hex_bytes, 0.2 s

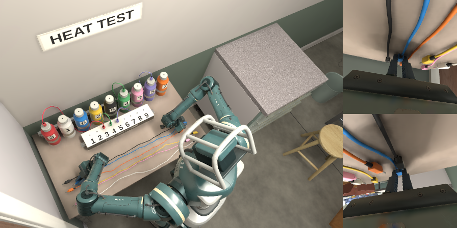R 307 1530 705, 59 74 32, -47 0 88, 13. L -272 1530 323, -57 73 -38, 56 0 -83, 13. Base. Camera 1545, 13 89 44, 99 -15 0

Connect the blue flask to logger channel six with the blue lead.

7DB8077C181282A816FEE7D97F47C37E18247D8FFF800800800
